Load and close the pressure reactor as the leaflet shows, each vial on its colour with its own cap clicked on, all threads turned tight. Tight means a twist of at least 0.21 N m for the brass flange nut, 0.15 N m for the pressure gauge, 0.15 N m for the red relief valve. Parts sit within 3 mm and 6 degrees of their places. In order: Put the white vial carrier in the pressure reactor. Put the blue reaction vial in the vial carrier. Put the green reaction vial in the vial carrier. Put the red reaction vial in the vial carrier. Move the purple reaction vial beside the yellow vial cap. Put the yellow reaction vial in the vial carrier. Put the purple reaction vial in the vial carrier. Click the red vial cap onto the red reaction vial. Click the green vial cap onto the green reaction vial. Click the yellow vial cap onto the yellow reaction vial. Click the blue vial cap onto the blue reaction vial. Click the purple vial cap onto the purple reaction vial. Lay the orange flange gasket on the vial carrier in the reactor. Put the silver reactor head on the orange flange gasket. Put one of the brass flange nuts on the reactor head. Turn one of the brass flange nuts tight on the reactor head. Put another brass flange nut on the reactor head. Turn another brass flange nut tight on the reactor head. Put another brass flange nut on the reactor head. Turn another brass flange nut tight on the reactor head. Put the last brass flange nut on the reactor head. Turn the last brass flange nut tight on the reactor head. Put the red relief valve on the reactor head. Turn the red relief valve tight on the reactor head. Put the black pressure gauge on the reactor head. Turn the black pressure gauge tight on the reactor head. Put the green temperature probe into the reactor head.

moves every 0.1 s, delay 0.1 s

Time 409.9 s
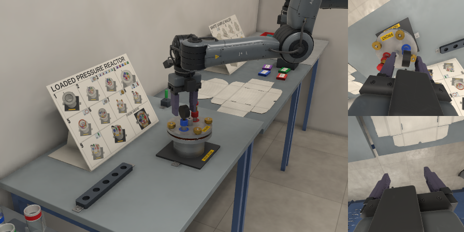C527 R620611644500600500547500588094e703560612 L510637527500600500411500455054e586575515

hold
hold
L500500500500486500500
L500500500500470500500
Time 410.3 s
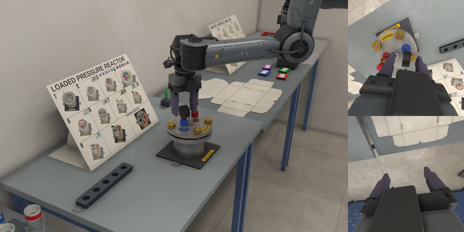C527 R620611644500600500547500588094e703560612 L510637527500600500413500452056e586575514

L500500500500458500500
L499500500500450500500
L499500499500446500500
L499500499500446500500
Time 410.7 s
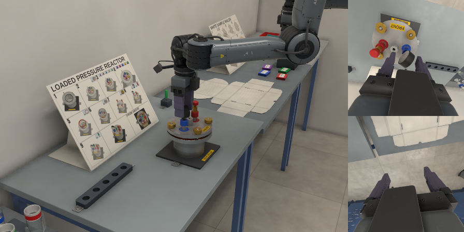C527 R620611644500600500547500588094e703560612 L509637527500600500463500407056e590576514

L500500499500446501500
L500500499500446501500
L500500499500446500500
L500500500500446500500
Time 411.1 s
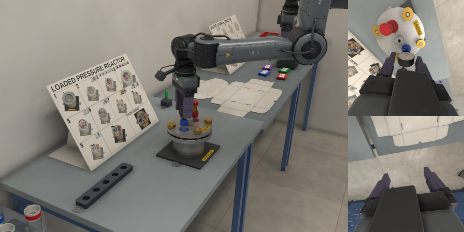C527 R620611644500600500547500588094e703560612 L509637526500600500545500411056e595576513

L501500500500446500500
L501500499500446500500
L501500500500446500500
L501500500500446500500
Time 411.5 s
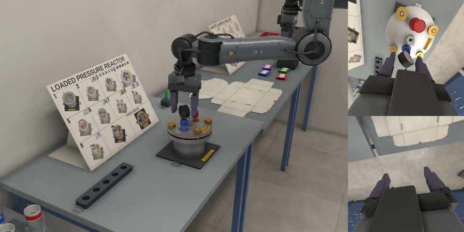C527 R620611644500600500547500588094e703560612 L510637526500600500596500474056e598576512

L501500499500445500500
L501500500500445500500
L500500500500446500500
L500500500500446500500
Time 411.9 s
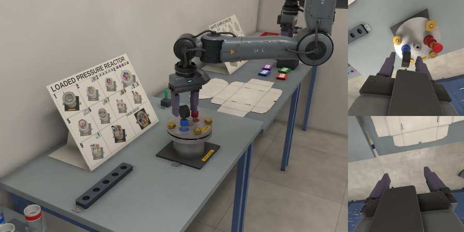C527 R620611644500600500547500588094e703560612 L510637526500600500589500546056e599576511

L500500500500446500500
L501500501500446500500
L501500501500445500500e490500498
L500500501500445500500
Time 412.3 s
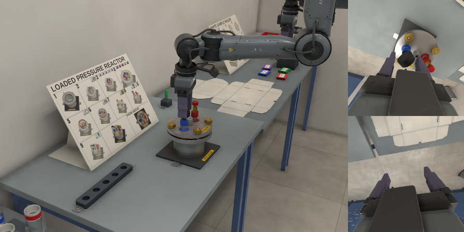C527 R620611644500600500547500588094e703560612 L510637526500600500515500599056e598576510

L499499501500446500500
L500500501500446499500
L500500500500446499500
L499500500500446500500
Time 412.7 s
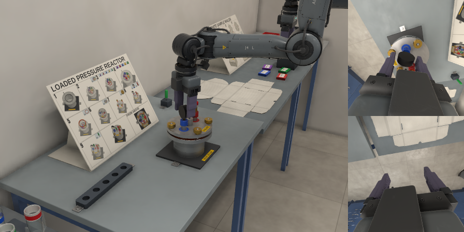C527 R620611644500600500547500588094e703559612 L510637527500600500436500577056e593576510

L499500500500446500500
L499500501500446500500e494500502
L499500500500446500500e500500500
L500501500500448500482e500500500
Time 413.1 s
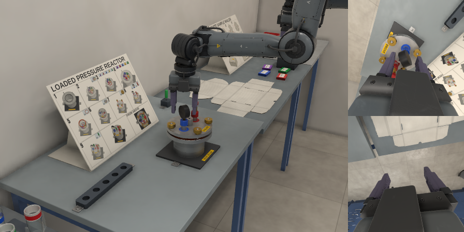C527 R620611644500600500547500588094e703559612 L510637527500600500400500504056e588576511

L500500500500462500500
L500499500500477500460e501501499
L500500500500489500460
L500501500500497500460
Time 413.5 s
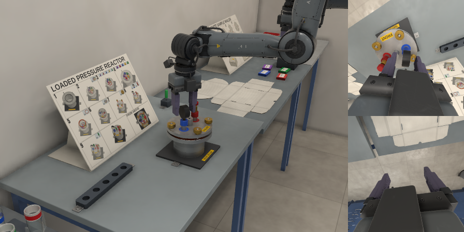C527 R620611644500600500547500588094e703560612 L510637527500600500410500456049e588576511

L499500500500500500465
L500499500500501500500
L500500500
hold
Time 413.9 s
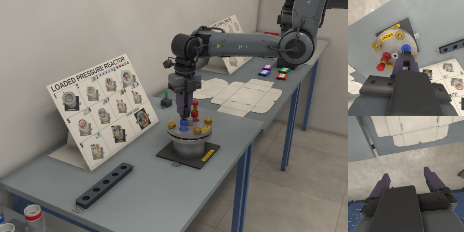C527 R620611644500600500547500588094e703560612 L510637527500600500411500454017e588576511

hold
L500500500500514500500
L501500500500530500500
L501500500500542500500
L501500500500550500500
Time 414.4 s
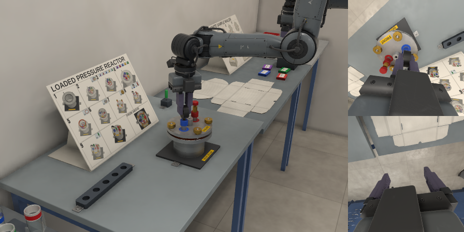C527 R620611644500600500547500588094e703560612 L510637527500600500403500475017e590576511

L501500500500554500500
L501500500500555500500
L501500499500555500500
L501500499500554500500
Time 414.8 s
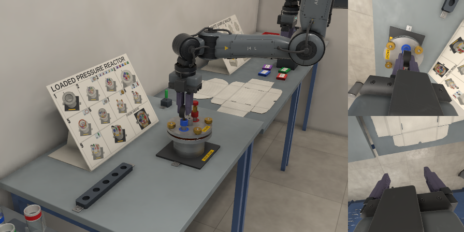C527 R620611644500600500547500588094e703560612 L510637527500600500415500553017e595576510

L500500499500554501500
L500500499500555501500
L500500499500554501500
L500500499500554501500
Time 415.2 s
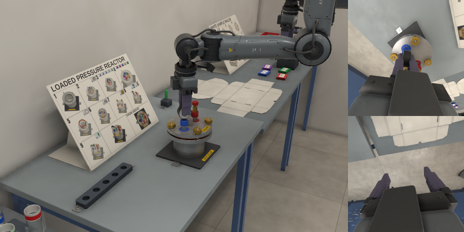C527 R620611644500600500547500588094e703560612 L510637527500600501473500596017e598576511

L499500499500555501500
L499500499500555501500
L499500499500554501500
L499500499500554501500
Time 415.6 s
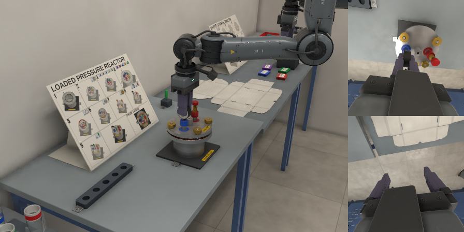C527 R620611644500600500547500588094e703560612 L510637526500600500563500578017e599576511

L499500500500554501500
L498500500500554501500
L498500500500555500500
L499500500500555501500
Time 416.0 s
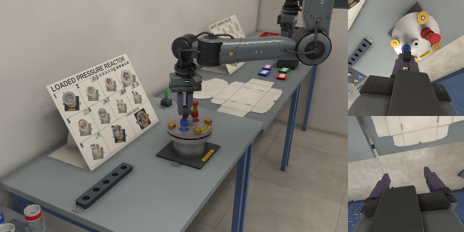C527 R620611644500600500547500588094e703560612 L510637526500600500600500506017e597576513

L499500501500554501500
L499500501500554500500
L499500501500554500500
L499500501500555501500
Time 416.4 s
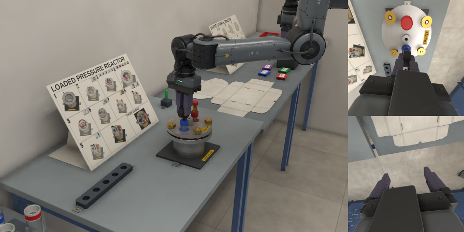C527 R620611644500600500547500588094e703560612 L510637526500600500571500429017e593576514

L499500501500555501500
L500500501500554501500e493500498
L500500501500554501500e500500497
L500500501500555501500e500500497
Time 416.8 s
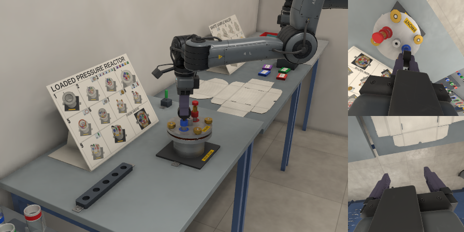C527 R620611644500600500547500588094e703560612 L509637527500600500494500400017e588576514

L500500501500555501500e498500497
L500500501500551501521
L500500501500538501500e497500497
L500500501500523501539
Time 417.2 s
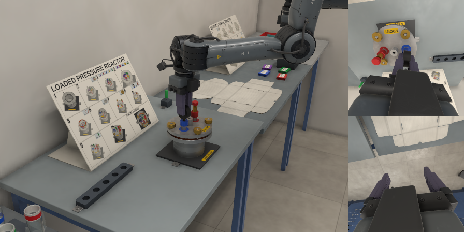C527 R620611644500600500547500588094e703560612 L510637527500600500423500436017e586575514

L500500500500511501500
L500500500
hold
hold
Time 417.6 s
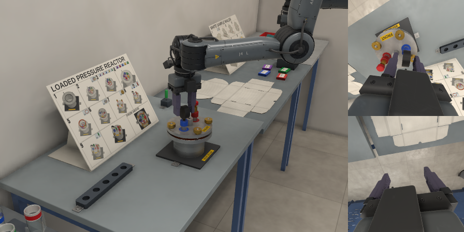C527 R620611644500600500547500588094e703560612 L510637527500600500411500455050e586576514

hold
hold
hold
L500500500500486500500
L499500500500472500500
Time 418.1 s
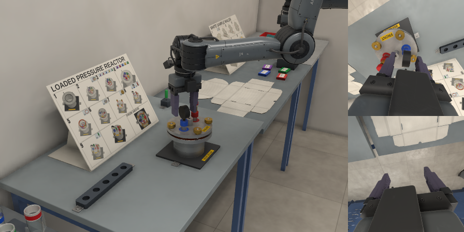C527 R620611644500600500547500588094e703560612 L510637527500600500412500452056e586576513

L500500500501461500500
L499500499501452500500
L500500499500449500500
L500500499500449500500
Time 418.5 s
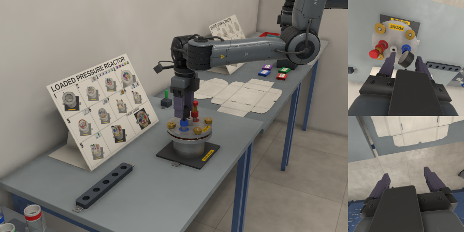C527 R620611644500600500547500588094e703560612 L509637527500600501451501413056e590576514

L500500499500449500500
L500500499500449500500
L500500499500449500500
L501500500500449500500
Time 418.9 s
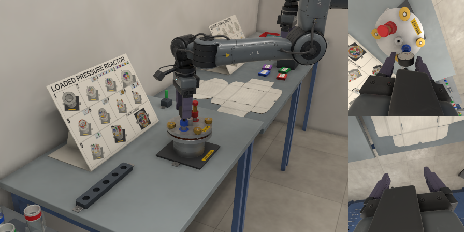C527 R620611644500600500547500588094e703560612 L509637526500600501537501407056e594576513

L500500500500449500500
L501500499500449500500
L501500499500449500500
L501500500500449500500
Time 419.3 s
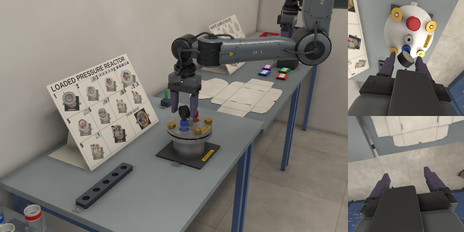C527 R620611644500600500547500588094e703560612 L510637526500600501592500461056e598576512

L501500500500449500500
L501500500500452500482
L500500500500465500500
L500500500500479500460
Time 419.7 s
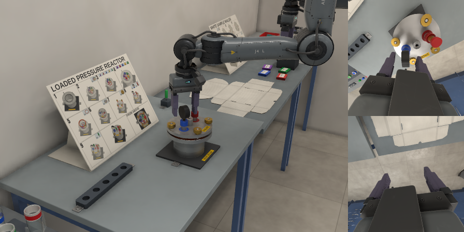C527 R620611644500600500547500588094e703560612 L510637526500600501594500534056e599576511

L500500499500490500460
L500500500500498500460
L499500500500500500460
L499500500500500500471
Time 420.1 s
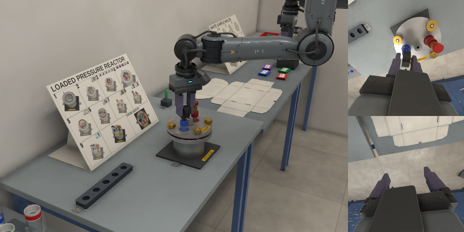C527 R620611644500600500547500588094e703560612 L510637526500600501589500546022e600576511

L500500500
hold
hold
L500500500499513500507
L500500499499527500500
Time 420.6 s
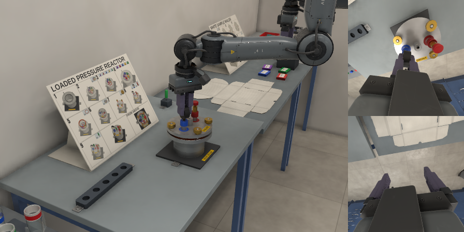C527 R620611644500600500547500588094e703560612 L510637526500600501589500546017e599576511

L499500499500537500500
L499500500499544500500
L499500500499548500500
L499500500500546500500
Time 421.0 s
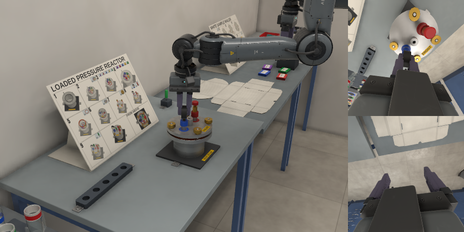C527 R620611644500600500547500588094e703560612 L510637526500600500599500485018e599576512

L499500500500534501500
L499500500500520501500
L499500500500510500507
L500500500500505500507
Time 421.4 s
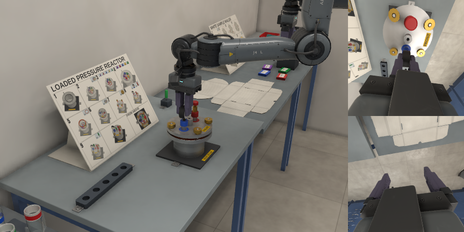C527 R620611644500600500547500588094e703560612 L510637526500600500584500446020e597576512

hold
hold
hold
hold
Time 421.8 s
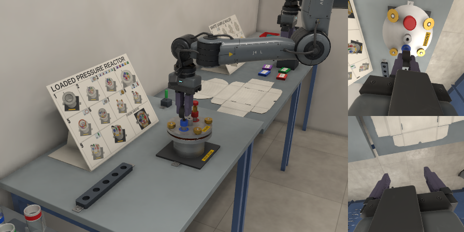C527 R620611644500600500547500588094e703560612 L510637526500600500583500444020e597576513

hold
L500500500500501500535
hold
hold
hold
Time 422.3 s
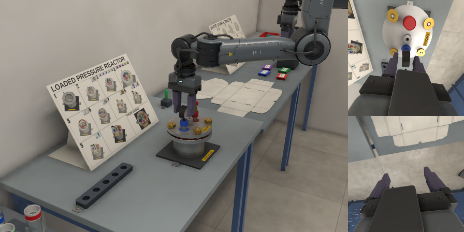C527 R620611644500600500547500588094e703560612 L510637526500600500582500443049e597576513

hold
hold
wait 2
L500494500
L500488500
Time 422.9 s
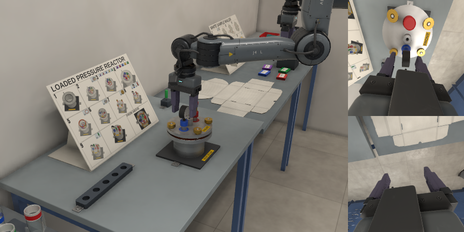C527 R620611644500600500547500588094e703560612 L510637526500600500582500443055e597576513

L499479501
L500473500e503499509
L500477500e503499507
L501485499
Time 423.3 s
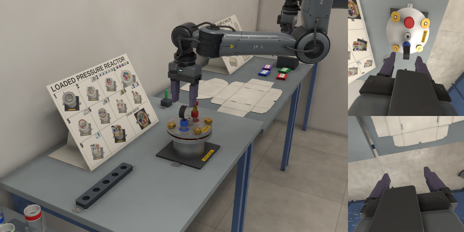C527 R620611644500600500547500588094e703560612 L510627526500600501582500443055e598576516

L500492499
hold
hold
B501499500
B504494500
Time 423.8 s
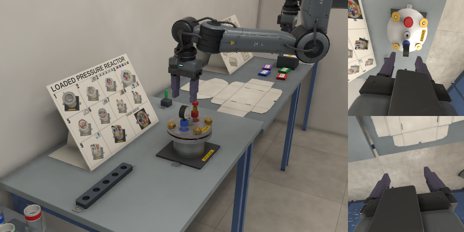C527 R620611644500600500547500588094e703560612 L510624526500600500582500443055e598576518

B509484500
B515472500
B521462500
B525454500
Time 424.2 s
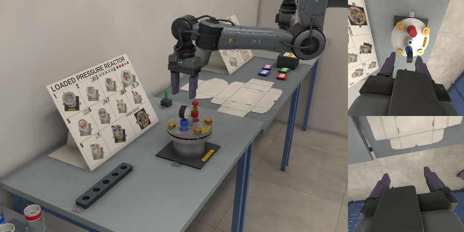C527 R620612654500600500547500588094e703559620 L509624536500600500582500443055e598576525

B528449499
B530447499
B530447500
B528449500
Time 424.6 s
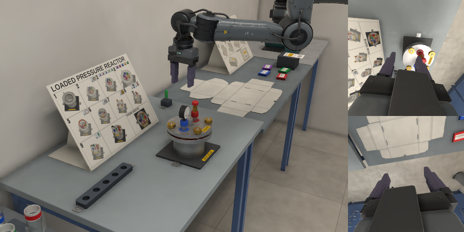C527 R620611677500600500547500588094e702559645 L509624559500600500582500443055e597576551

B524455500
B520463500
B516473500
B510483499
